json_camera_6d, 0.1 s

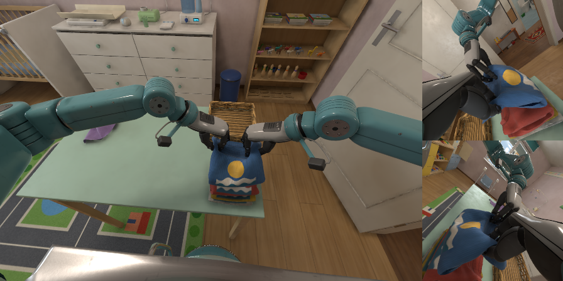R 114 34 478, -14 56 82, -91 -40 12, 2, tips 16 32 125, 23 50 126, 2 49 126. L 18 21 490, 12 61 79, -99 14 4, 1, tips 14 -36 125, 18 -53 126, 5 -52 126. Base. Camera 1380, 0 -61 -79
{"right": {"position": [0.114, 0.034, 0.478], "rotation": [-0.389, 0.729, -0.563, -0.911, -0.397, 0.116], "gripper": 0.002, "thumb": [0.016, 0.032, 0.125], "index": [0.023, 0.050, 0.126], "middle": [0.002, 0.049, 0.126]}, "left": {"position": [0.018, 0.021, 0.490], "rotation": [0.087, 0.783, -0.616, -0.988, 0.145, 0.044], "gripper": 0.001, "thumb": [0.014, -0.036, 0.125], "index": [0.018, -0.053, 0.126], "middle": [0.005, -0.052, 0.126]}, "base": [0.000, 0.000, 0.000]}

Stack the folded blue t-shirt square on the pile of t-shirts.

{"right": {"position": [0.119, 0.047, 0.484], "rotation": [-0.421, 0.718, -0.554, -0.897, -0.422, 0.135], "gripper": 0.000, "thumb": [0.017, 0.057, 0.116], "index": [0.019, 0.034, 0.118], "middle": [0.004, 0.040, 0.121]}, "left": {"position": [0.022, 0.030, 0.497], "rotation": [0.053, 0.785, -0.618, -0.991, 0.118, 0.065], "gripper": 0.000, "thumb": [0.018, -0.060, 0.115], "index": [0.019, -0.037, 0.119], "middle": [0.005, -0.042, 0.121]}, "base": [0.000, 0.000, 0.000]}
